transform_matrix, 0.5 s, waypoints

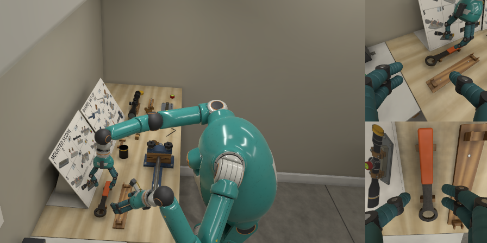R 567 103 88, -1 15 -99, -100 -1 1, 48, tips 0 -33 145, 12 32 146, -12 32 147. L 446 326 199, 67 -47 -57, -58 -82 0, 72, tips 0 45 145, 12 -44 147, -12 -44 146. Base. Camera 280 1386 1186, -3 -86 -50, -100 -1 7
right matrix: 0.011 -1.000 -0.010 0.567 -0.989 -0.013 0.145 0.103 -0.145 0.008 -0.989 0.088; gripper: 0.048; thumb: 0.000 -0.033 0.145; index: 0.012 0.032 0.146; middle: -0.012 0.032 0.147
left matrix: 0.470 -0.576 0.669 0.446 -0.331 -0.818 -0.471 0.326 0.818 -0.001 -0.575 0.199; gripper: 0.072; thumb: 0.000 0.045 0.145; index: 0.012 -0.044 0.147; middle: -0.012 -0.044 0.146
base: 0.000 0.000 0.000

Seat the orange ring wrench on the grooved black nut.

right matrix: 0.008 -1.000 -0.008 0.565 -0.991 -0.009 0.133 0.093 -0.133 0.007 -0.991 0.061; gripper: 0.042; thumb: 0.000 -0.028 0.144; index: 0.012 0.028 0.146; middle: -0.012 0.027 0.146
left matrix: 0.469 -0.576 0.670 0.446 -0.332 -0.818 -0.471 0.325 0.818 -0.001 -0.575 0.199; thumb: 0.000 0.046 0.145
